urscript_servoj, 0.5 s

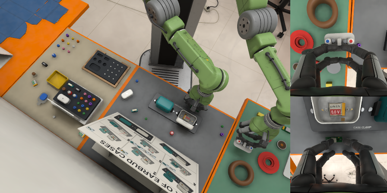R joints -40 7 51 30 146 107 -59, 456 117 21, 1 0 -100, -41 -91 0, 21, tips 18 -19 146, 18 19 146, -18 18 147, -18 -18 147. L joints 19 3 56 36 42 -97 75, 604 319 64, 28 -13 -95, -42 -91 0, 4, tips 19 11 131, 18 -9 131, -18 -6 130, -18 6 130. Torso joints 779. Base. Camera 760 -78 853, -35 -4 -94, -12 99 0
servoj([-0.7018, 0.1249, 0.8887, 0.5294, 2.5441, 1.8621, -1.0327]) # right
rq_move(212) # right
set_thumb([0.018, -0.019, 0.146]) # right
set_index([0.018, 0.019, 0.146]) # right
set_middle([-0.018, 0.018, 0.147]) # right
set_ring([-0.018, -0.018, 0.147]) # right
servoj([0.3276, 0.0469, 0.9772, 0.6197, 0.7381, -1.6997, 1.3157]) # left
rq_move(247) # left
set_thumb([0.019, 0.011, 0.131]) # left
set_index([0.018, -0.009, 0.131]) # left
set_middle([-0.018, -0.006, 0.130]) # left
set_ring([-0.018, 0.006, 0.130]) # left
set_torso([0.779])
set_base([0.000, 0.000, 0.0000])

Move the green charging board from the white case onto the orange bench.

servoj([-0.6881, 0.1159, 0.9435, 0.5263, 2.5292, 1.9340, -1.0821]) # right
rq_move(206) # right
set_thumb([0.018, -0.021, 0.147]) # right
set_index([0.018, 0.019, 0.147]) # right
servoj([0.3275, 0.0455, 0.9785, 0.6206, 0.7384, -1.7004, 1.3164]) # left
rq_move(255) # left
set_thumb([0.019, 0.007, 0.128]) # left
set_index([0.020, -0.002, 0.127]) # left
set_middle([-0.018, -0.003, 0.128]) # left
set_ring([-0.018, 0.003, 0.128]) # left
set_base([0.000, 0.000, 0.0001])
